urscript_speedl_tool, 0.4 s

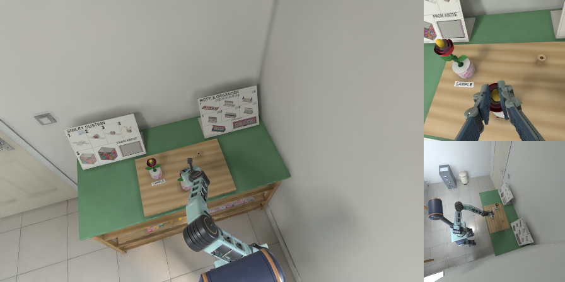R -149 1295 608, -37 77 52, 82 0 58, 16. Camera 1522, 0 85 53, 100 0 0

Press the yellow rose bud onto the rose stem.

speedl(in_tool([0.003, 0.001, -0.001, 0.00, 0.00, 0.00]), a=5)
rq_move(255)
